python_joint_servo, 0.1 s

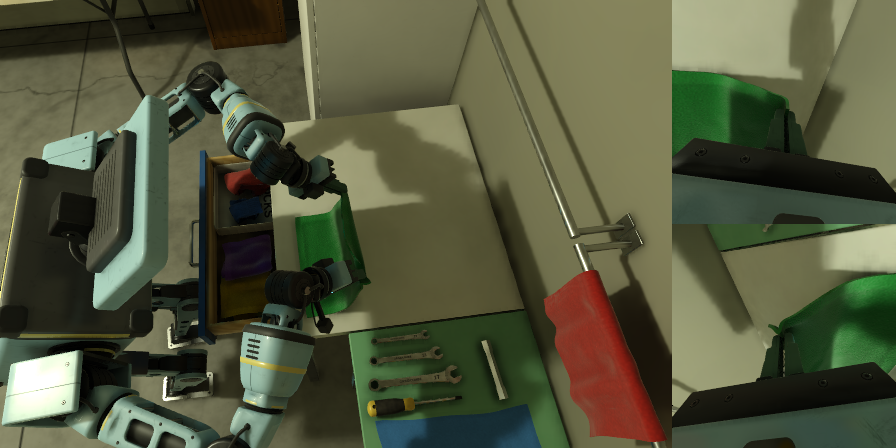R joints 134 35 -82 104 63 -69 -24, 652 -93 267, 69 26 -68, -70 -1 -71, 4. L joints 138 33 -86 103 60 -83 -19, 651 129 272, 70 0 -71, 71 0 70, 3. Torso joints 252. Base. Camera 559 -425 1212, 6 44 -90, 99 -16 -1
right.servo_j([2.333, 0.615, -1.433, 1.808, 1.094, -1.207, -0.414])
right.gripper.move(0.004)
left.servo_j([2.412, 0.569, -1.498, 1.793, 1.045, -1.450, -0.335])
left.gripper.move(0.003)
torso.move(0.252)
base.move(0.000, 0.000, 0.000)

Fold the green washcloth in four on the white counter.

right.servo_j([2.322, 0.617, -1.437, 1.815, 1.080, -1.200, -0.407])
right.gripper.move(0.006)
left.servo_j([2.397, 0.574, -1.505, 1.808, 1.020, -1.442, -0.319])
left.gripper.move(0.001)
